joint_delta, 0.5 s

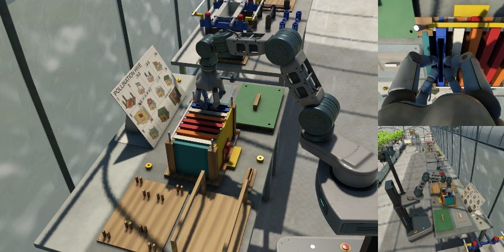R joints 47 -19 26 83 0 71 -58, 554 -324 162, 0 0 -100, 87 50 0, 24, tips 0 -22 157, 21 0 157, 0 21 157, -21 0 156. Torso joints 585. Base. Camera 485 931 1061, 10 -77 -62, -99 -7 -7

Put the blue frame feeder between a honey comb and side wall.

R498502498491500512499519t500490501i508500501m500509501r489500502
